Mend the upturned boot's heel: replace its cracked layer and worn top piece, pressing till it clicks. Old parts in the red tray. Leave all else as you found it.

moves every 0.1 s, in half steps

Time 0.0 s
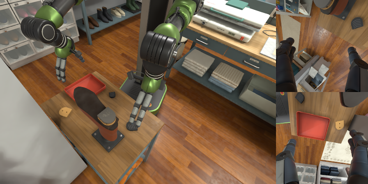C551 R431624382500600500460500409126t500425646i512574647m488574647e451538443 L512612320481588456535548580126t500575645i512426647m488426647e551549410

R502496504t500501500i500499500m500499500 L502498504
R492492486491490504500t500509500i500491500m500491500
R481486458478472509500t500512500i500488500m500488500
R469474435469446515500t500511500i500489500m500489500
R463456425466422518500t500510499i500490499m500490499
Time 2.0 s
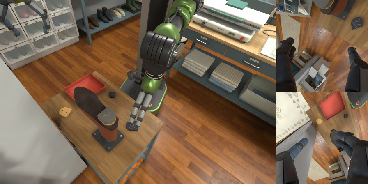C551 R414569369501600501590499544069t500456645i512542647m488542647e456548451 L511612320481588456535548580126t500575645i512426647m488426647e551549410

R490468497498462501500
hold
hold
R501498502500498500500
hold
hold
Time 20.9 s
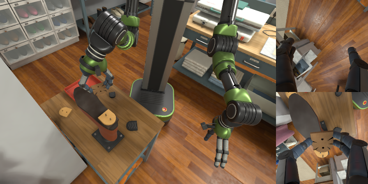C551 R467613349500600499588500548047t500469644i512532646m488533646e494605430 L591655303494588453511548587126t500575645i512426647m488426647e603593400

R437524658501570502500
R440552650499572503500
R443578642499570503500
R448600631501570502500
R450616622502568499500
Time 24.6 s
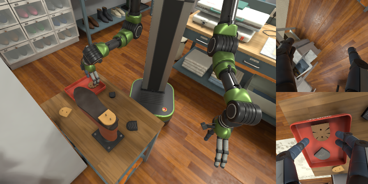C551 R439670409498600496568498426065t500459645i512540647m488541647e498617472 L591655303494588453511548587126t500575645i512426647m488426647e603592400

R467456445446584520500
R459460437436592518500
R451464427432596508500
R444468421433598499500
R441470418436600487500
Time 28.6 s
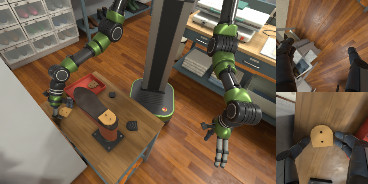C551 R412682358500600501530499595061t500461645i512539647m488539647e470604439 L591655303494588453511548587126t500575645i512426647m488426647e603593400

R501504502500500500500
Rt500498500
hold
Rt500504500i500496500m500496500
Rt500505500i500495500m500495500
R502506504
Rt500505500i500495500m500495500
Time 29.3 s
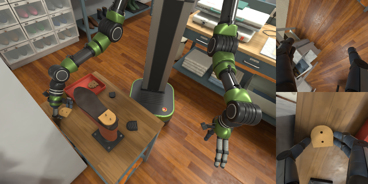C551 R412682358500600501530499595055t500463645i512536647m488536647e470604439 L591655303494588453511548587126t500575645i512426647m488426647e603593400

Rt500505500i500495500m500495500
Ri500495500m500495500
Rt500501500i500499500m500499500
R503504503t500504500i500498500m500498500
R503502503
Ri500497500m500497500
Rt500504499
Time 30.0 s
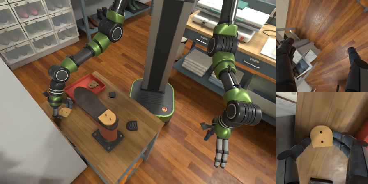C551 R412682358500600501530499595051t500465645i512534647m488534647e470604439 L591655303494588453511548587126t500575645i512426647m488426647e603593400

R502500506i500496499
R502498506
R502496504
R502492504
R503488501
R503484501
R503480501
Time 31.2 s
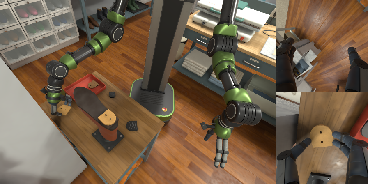C551 R412675358500600501530499595051t500465645i512533646m488534647e471605441 L591655303494588453511548587126t500575645i512426647m488426647e603593400

hold
hold
hold
R504474505
R513454510500496500500
R540448535500476500500
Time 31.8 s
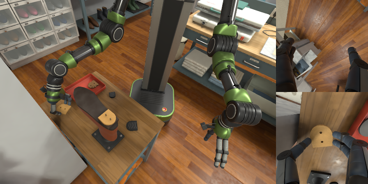C551 R412672358500600501529499596051t500465645i512533646m488534647e472605441 L591655303494588453511548587126t500575645i512426647m488426647e603593400

R571458564500452500500
R597470590500434500500
R611474604500424500500
R618476609500420500500
R624478607501416497500
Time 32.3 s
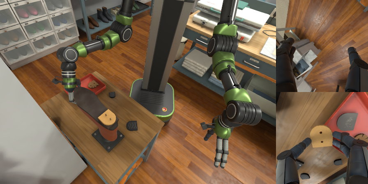C551 R430666375499600501489499599051t500465645i512533646m488534647e485614457 L591655303494588453511548587126t500575645i512426647m488426647e603593400

R632484595501410497500
R639492577501404497500
R647506542501400497500
R648518502501398497500
R641532460501402497500
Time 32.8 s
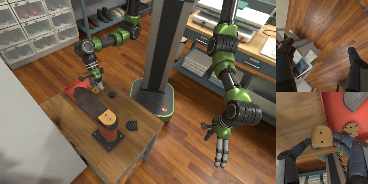C551 R457665387498600501431498573051t500465645i512533646m488534647e496617469 L591655303494588453511548587126t500575645i512426647m488426647e603592400

R631540429501408497500
R619544415499416498500
R607544413499426498500
R583546434499444498500
R555550456499462498500
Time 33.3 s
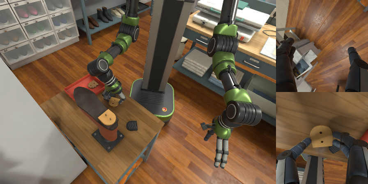C551 R480674373498600501403498525051t500465645i512533646m488534647e494615458 L591656303494588453511548587126t500575645i512426647m488426647e603593400

R530548477
R513542490
R506526498
R503514501
hold
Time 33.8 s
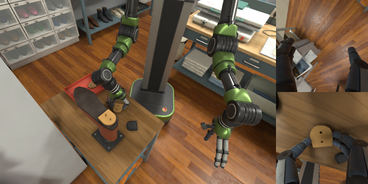C551 R483681370499600500401499517051t500465645i512533646m488534647e494614454 L591655303494588453511548587126t500575645i512426647m488426647e603593400

hold
hold
Rt500503500i500498500
R501496502t500501500i500499500m500499500
Rt500499500i500501500m500501500
R501492502t500498500i500502500m500502500
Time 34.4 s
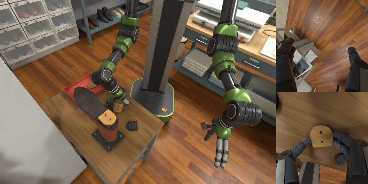C551 R483681369499600500401499517052t500464645i512534647m488534647e494614454 L591655303494588453511548587126t500575645i512426647m488426647e603593400

R502474504t500496500i500504500m500504500
R502454506500494500500t500495500i500506500m500506500
R505450507498472501500
R507456508493444503500
R511464500479422513500
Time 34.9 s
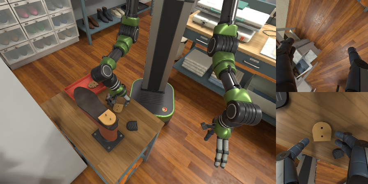C551 R484674370498600499400498504063t500459645i512540646m488540647e494614454 L591655303494588453511548587126t500575645i512426647m488426647e603593400

R512470493462410522500
R514472488454404530500
R514474486452400535500
R512478487456398542500
R508482488462396546500
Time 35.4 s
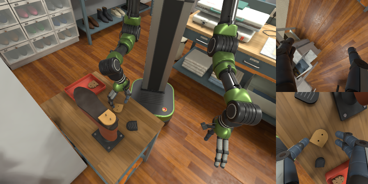C551 R486669367490593466420472447064t500459645i512540646m488540647e498616461 L591655303494588453511548587126t500575645i512426647m488426647e603593400

R507486491472394548500
R506490493484394550500
R503492497493392551500
R502496499501392551500
R502500504511392549500
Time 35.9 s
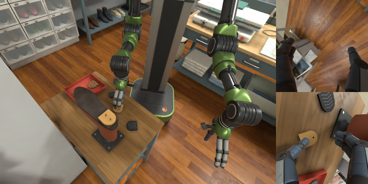C551 R487667365493585447489447416064t500459645i512540646m488540647e500617465 L591655303494588453511548587126t500575645i512426647m488426647e603592400

R500502506522394547500
R498506512532394545500
R495510515541396542500
R494514517550398533500
R492516518557402529500
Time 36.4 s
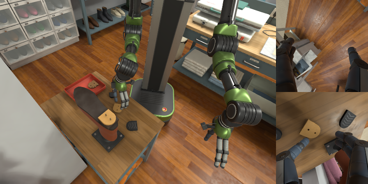C551 R486669367501593464563472427064t500459645i512540646m488540647e501616461 L591655303494588453511548587126t500575645i512426647m488426647e603593400

R490520519560404521500
R490522517558406515500
R489518509541416509500
R488514503524428505500
R492508501510452503500
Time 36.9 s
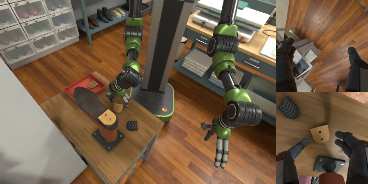C551 R484673370502600498596498474064t500459645i512540646m488540647e501614453 L591656303494588453511548587126t500575645i512426647m488426647e603593400

R496504502
hold
hold
hold
hold
R500520500t500501500i500499500m500499499
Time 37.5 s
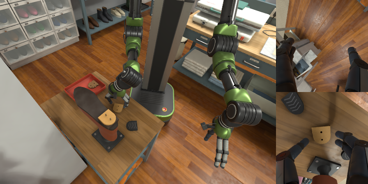C551 R484674370501600500599499485064t500459645i512540646m488540647e501615454 L591656303494588453511548587126t500575645i512426647m488426647e603593400

R497540499499502498500
R497550499m500499500
R497544499
R500530500
hold
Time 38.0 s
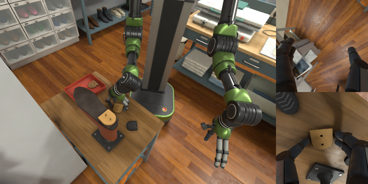C551 R483682369502600500599498484062t500460645i512539647m488539647e501614452 L591656303494588453511548587126t500575645i512426647m488426647e603593400

R501504502
Rt500500501
hold
hold
R501504502t500505500i500495500m500495500
R501506502
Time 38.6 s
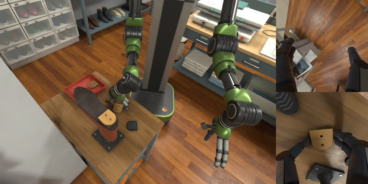C551 R483682369501600500599499484061t500460645i512539647m488538647e501614452 L591655303494588453511548587126t500575645i512426647m488426647e603592400

Ri500495500m500495500
R501506502499500498500t500505500i500495500m500495500
Ri500495500m500495500
Rt500500501i500495500
R502504504t500503500i500498500m500498500
Rt500505500i500498500m500497500
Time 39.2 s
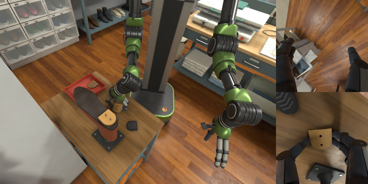C551 R483682369501600499599499484053t500461645i512532647m488532647e501614452 L591655303494588453511548587126t500575645i512426647m488426647e603592400

R500502504m500497499
hold
R502500504i500497499
R502498504t500505500
R502496504
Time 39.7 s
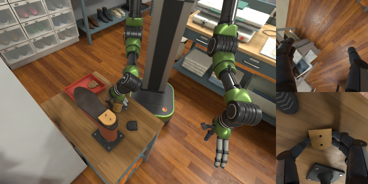C551 R483682369501600499599499484052t500463645i512531646m488531646e501614452 L591655303494588453511548587126t500575645i512426647m488426647e603593400

R501494502i500498500
R501490502m500497500
R501486502
R501480502
R501476502
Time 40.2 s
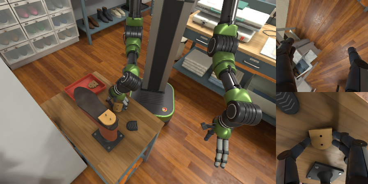C551 R484680369502600500599498484051t500464646i512532647m488532647e501614453 L591655303494588453511548587126t500575645i512426647m488426647e603593400

R500470500
R499470503
R499478503
hold
hold
